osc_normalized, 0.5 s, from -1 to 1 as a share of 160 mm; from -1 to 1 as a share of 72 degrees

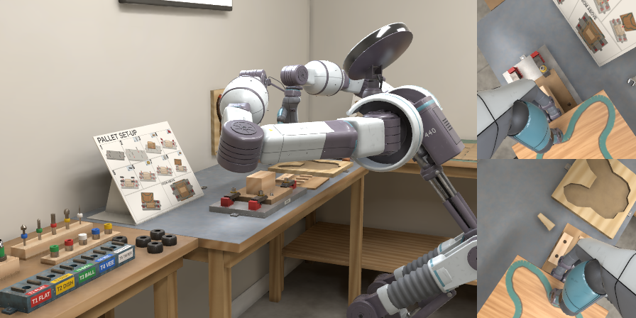R 563 -120 186, 0 77 -64, -1 -64 -77, 1, tips 22 49 151, 34 71 154, 9 70 154. L 545 108 188, 0 -77 -63, -1 -63 77, 0, tips 21 -52 152, 34 -74 154, 9 -72 155. Base. Camera -369 2137 555, 43 -88 -18, -90 -44 -1

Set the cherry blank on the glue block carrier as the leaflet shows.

[0.000, 0.000, 0.000, 0.000, 0.000, 0.000, 1.00, 0.000, 0.000, 0.000, 0.000, 0.000, 0.000, 0.000, 0.000, 0.000, 0.000, 0.000, 0.000, 0.000, 0.000, 0.000, 1.00, 0.000, 0.000, 0.000, 0.000, 0.000, 0.000, 0.000, 0.000, 0.000, -0.111, 0.494, 0.000]
